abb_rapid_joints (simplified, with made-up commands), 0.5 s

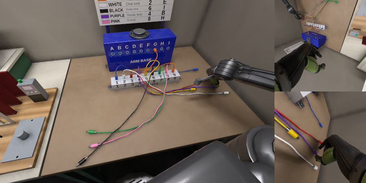R joints 91 102 -107 115 34 -66 43, 333 -610 36, -20 -47 -86, 92 -39 0, 15, tips 15 26 124, 15 68 125, 6 44 74, -10 40 66, -22 39 60. L joints 133 10 -123 22 -30 89 52, 635 165 482, 81 2 -59, 38 75 54, 14, tips 15 -26 124, 15 -68 125, 6 -43 74, -10 -41 66, -22 -40 59. Torso joints 389. Base. Head -26 49. Camera 92 -36 505, 59 -29 -75, -44 -90 0
T_ROB_R: MoveAbsJ [90.9,102.4,-107.3,114.7,34.0,-66.0,43.1], v10, fine, tool0;
T_ROB_R: g_MoveTo 14.9;
T_ROB_R: Set_thumb [15.2,25.8,124.1];
T_ROB_R: Set_index [15.0,67.8,124.9];
T_ROB_R: Set_middle [5.8,43.7,74.2];
T_ROB_R: Set_ring [-10.1,40.0,66.2];
T_ROB_R: Set_little [-21.5,38.8,59.9];
T_ROB_L: MoveAbsJ [133.1,10.3,-123.5,22.4,-30.5,89.3,51.8], v10, fine, tool0;
T_ROB_L: g_MoveTo 14.2;
T_ROB_L: Set_thumb [15.2,-26.4,124.2];
T_ROB_L: Set_index [15.1,-68.0,125.3];
T_ROB_L: Set_middle [6.5,-43.3,74.1];
T_ROB_L: Set_ring [-9.6,-40.7,66.4];
T_ROB_L: Set_little [-21.7,-39.6,59.2];
Set_torso [388.8];
Set_base [0.0,0.0,0.0];
Set_head [-25.9,48.8];

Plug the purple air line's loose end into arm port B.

T_ROB_R: MoveAbsJ [85.1,93.8,-112.4,115.2,19.2,-76.9,51.8], v80, fine, tool0;
T_ROB_R: g_MoveTo 14.7;
T_ROB_R: Set_thumb [15.3,25.3,124.1];
T_ROB_R: Set_index [14.8,67.3,124.8];
T_ROB_R: Set_middle [6.2,43.9,73.9];
T_ROB_R: Set_ring [-10.2,40.0,66.0];
T_ROB_R: Set_little [-21.1,39.3,59.5];
T_ROB_L: MoveAbsJ [133.2,10.4,-123.4,22.7,-30.5,89.2,51.9], v10, fine, tool0;
T_ROB_L: g_MoveTo 14.1;
T_ROB_L: Set_thumb [15.2,-26.5,124.2];
T_ROB_L: Set_index [15.3,-68.2,125.3];
T_ROB_L: Set_middle [6.3,-43.6,73.8];
T_ROB_L: Set_ring [-9.6,-40.7,66.5];
T_ROB_L: Set_little [-21.5,-39.6,59.3];
Set_head [-25.8,48.8];
